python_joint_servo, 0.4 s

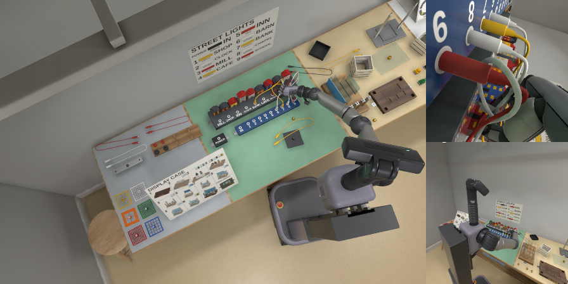R joints 56 17 105 48 -30 -21 -153, 674 47 66, 81 24 -53, -15 97 21, 2, tips 14 28 91, 16 46 92, 5 39 52, -9 37 47. Torso joints 824. Base. Camera -28 440 1687, 28 3 -96, -21 -97 -9
arm.servo_j([0.986, 0.289, 1.839, 0.843, -0.528, -0.375, -2.676])
arm.gripper.move(0.002)
arm.move_thumb(0.014, 0.028, 0.091)
arm.move_index(0.016, 0.046, 0.092)
arm.move_middle(0.005, 0.039, 0.052)
arm.move_ring(-0.009, 0.037, 0.047)
torso.move(0.824)
base.move(0.000, 0.000, 0.000)

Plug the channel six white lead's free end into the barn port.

arm.servo_j([0.977, 0.277, 1.852, 0.819, -0.526, -0.387, -2.696])
arm.gripper.move(0.000)
arm.move_thumb(0.017, 0.043, 0.083)
arm.move_index(0.019, 0.032, 0.083)
arm.move_middle(0.005, 0.038, 0.053)
arm.move_ring(-0.009, 0.036, 0.047)
